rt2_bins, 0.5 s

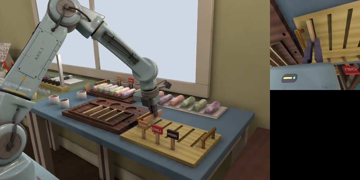R 578 -137 64, 26 0 -97, 0 -100 0, 7. Base. Camera -89 -628 415, 72 63 -29, 65 -76 -5

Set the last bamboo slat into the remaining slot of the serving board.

0 119 179 156 128 130 130 255 128 128 128
